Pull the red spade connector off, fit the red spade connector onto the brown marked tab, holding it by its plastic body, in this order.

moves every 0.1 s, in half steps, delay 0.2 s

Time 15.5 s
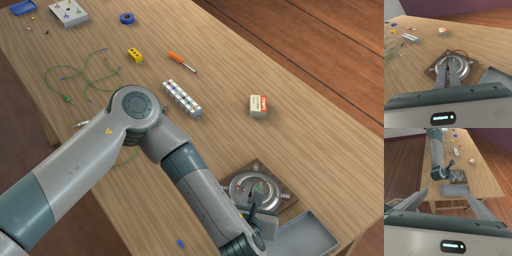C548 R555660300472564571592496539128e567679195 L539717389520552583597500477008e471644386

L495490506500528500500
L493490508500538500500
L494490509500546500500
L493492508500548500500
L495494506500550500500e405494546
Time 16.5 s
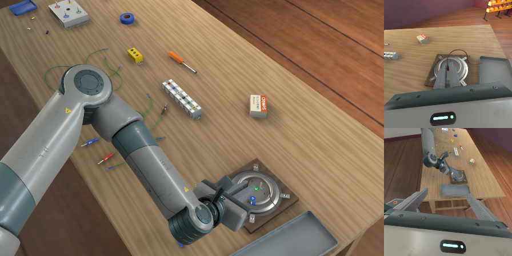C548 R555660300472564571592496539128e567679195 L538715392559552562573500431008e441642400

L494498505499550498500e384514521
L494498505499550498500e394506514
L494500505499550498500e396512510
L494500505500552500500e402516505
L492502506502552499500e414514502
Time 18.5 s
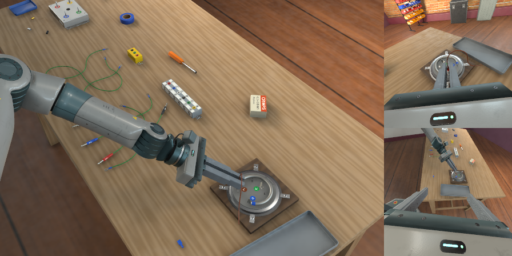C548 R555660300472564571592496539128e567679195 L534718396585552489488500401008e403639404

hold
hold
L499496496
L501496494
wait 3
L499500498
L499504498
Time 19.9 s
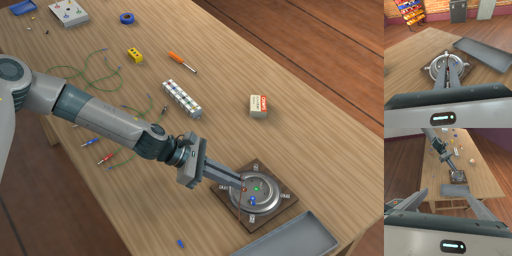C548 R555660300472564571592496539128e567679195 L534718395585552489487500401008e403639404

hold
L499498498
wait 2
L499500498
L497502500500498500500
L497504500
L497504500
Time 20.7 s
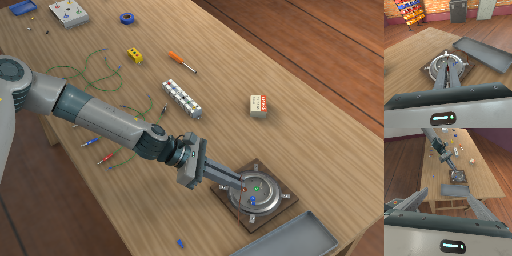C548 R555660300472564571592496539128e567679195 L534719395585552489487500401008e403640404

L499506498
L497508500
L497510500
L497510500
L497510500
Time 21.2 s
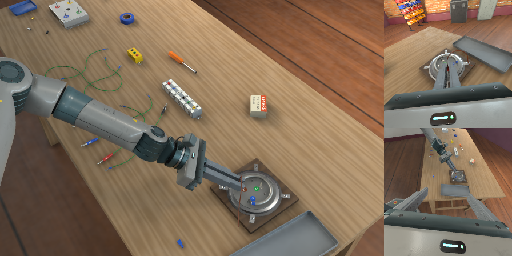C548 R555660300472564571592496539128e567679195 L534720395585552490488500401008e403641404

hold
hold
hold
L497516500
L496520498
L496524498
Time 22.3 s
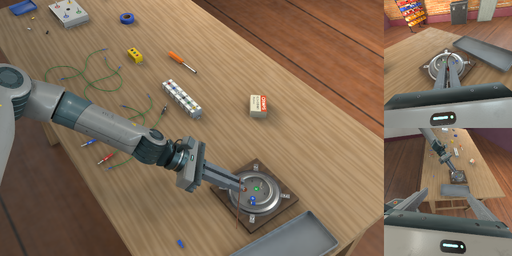C548 R555660300472564571592496539128e567679195 L534721395586550490488500401009e402646405

hold
hold
hold
L497512500
L499502498
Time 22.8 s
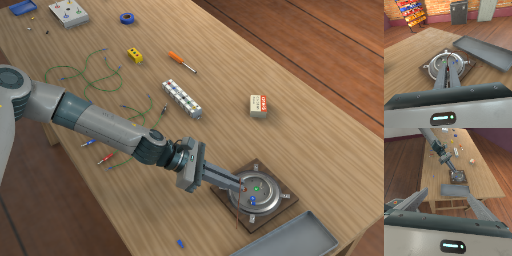C548 R555660300472564571592496539128e567679195 L534721395586550490488501401008e402646405

L499496498
L499492498
hold
hold
hold
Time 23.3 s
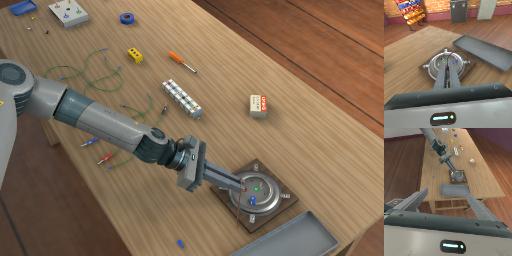C548 R555660300472564571592496539128e567679195 L534721395585552490488500401008e403643405

hold
L499494498
L499498498502500499518
hold
hold
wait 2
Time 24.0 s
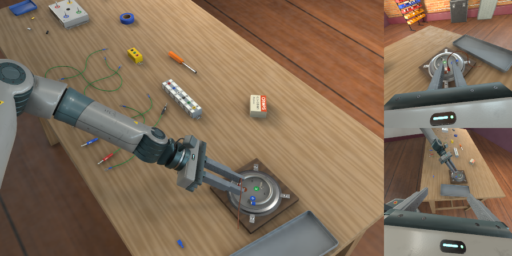C548 R555660300472564571592496539128e567679195 L534721396585552490488500401026e403642405

hold
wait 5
Le506500501
Le510500500
Le510498500
Le507496500
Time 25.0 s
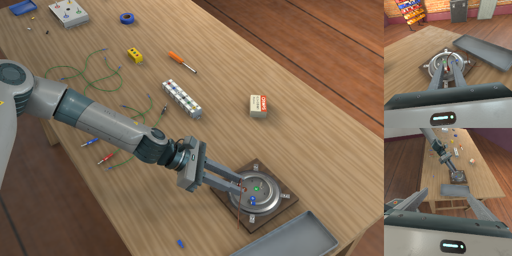C548 R555660300472564571592496539128e567679195 L534721395585552490488501401026e403643405

Le510498500
Le507496500
Le510498500
Le507496500
Le510498500
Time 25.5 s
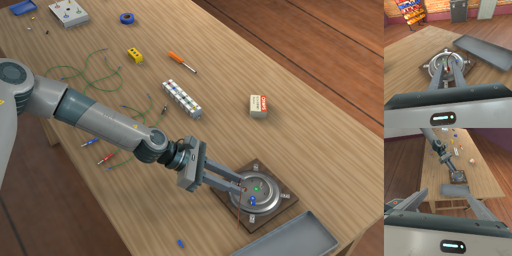C548 R555660300472564571592496539128e567679195 L534722395585552490488500401026e404642405

Le507496500
Le507494500
L484490499e496488498
L473480500e480482497
L464472502e469478495
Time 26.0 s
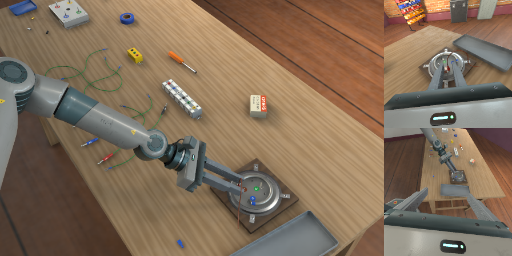C548 R555660300472564571592496539128e567679195 L534722396585552490488500401026e404641405

L461468501e465486496
L463468500e458494497
L464468502e450506497
L464468502e445518496
L460464503500500500538e432534493
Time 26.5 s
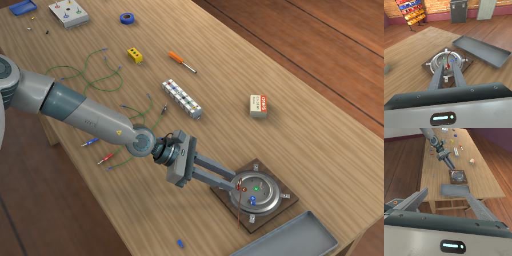C548 R555660300472564571592496539128e567679195 L527717396585552490488500401026e398637404

L445444506e399554485
L430430507e386564477
L436434505e403554477
L450446503e434536482
L472466499e466518491
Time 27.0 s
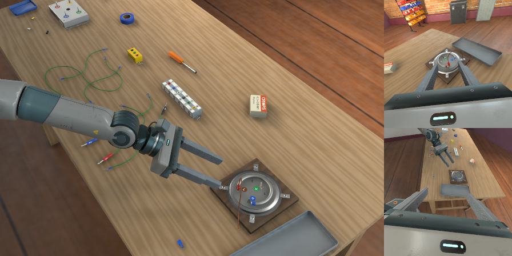C548 R555660300472564571592496539128e567679195 L518708398585551490488500401064e382644401

Le488508497
hold
hold
L498496497
hold
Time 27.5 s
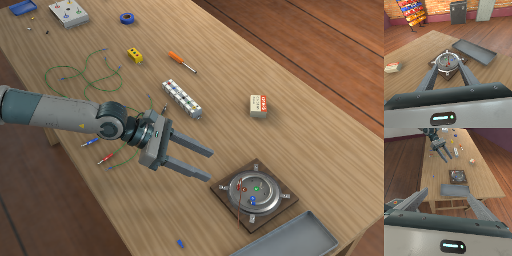C548 R555660300472564571592496539128e567679195 L513702398585552490488500401064e372649398

hold
hold
hold
hold
hold
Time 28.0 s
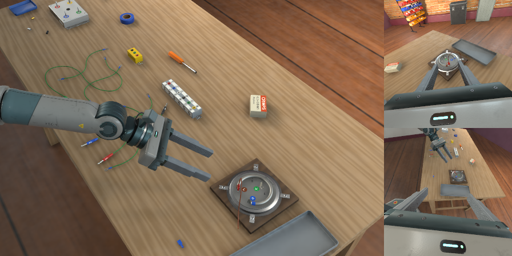C548 R555660300472564571592496539128e567679195 L513702398585551490488500401064e372649398

hold
hold
hold
hold
hold
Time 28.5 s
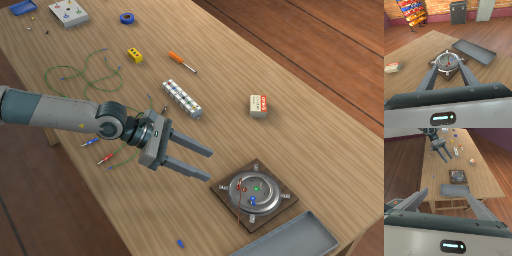C548 R555660300472564571592496539128e567679195 L513702398585551490488500401064e372649398

done
